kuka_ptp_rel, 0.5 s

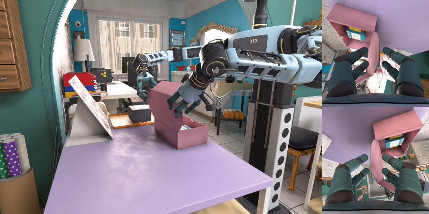R joints 84 42 -93 68 130 -64 -152, 584 -143 974, 4 68 -73, -97 20 14, 30, tips 19 -23 131, 19 23 131, -19 23 131, -19 -23 131. L joints 62 37 -55 68 102 -78 -144, 585 139 975, 4 -68 -73, 97 21 -14, 30, tips 19 23 131, 19 -23 131, -19 -23 131, -19 23 131. Torso joints 721. Base. Camera 908 674 1130, -41 -88 -23, -90 43 -1

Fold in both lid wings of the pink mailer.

R: GRIP(20.0)
R: SET_thumb({thumb_x 0.0, thumb_y 6.2, thumb_z 0.0})
R: SET_index({index_x 0.0, index_y -6.2, index_z 0.1})
R: SET_middle({middle_x 0.0, middle_y -5.8, middle_z 0.1})
R: SET_ring({ring_x 0.0, ring_y 5.0, ring_z 0.0})
L: GRIP(18.2)
L: SET_thumb({thumb_x 0.0, thumb_y -7.5, thumb_z 0.1})
L: SET_index({index_x 0.0, index_y 7.8, index_z 0.4})
L: SET_middle({middle_x 0.0, middle_y 5.6, middle_z 0.1})
L: SET_ring({ring_x 0.0, ring_y -5.4, ring_z 0.0})
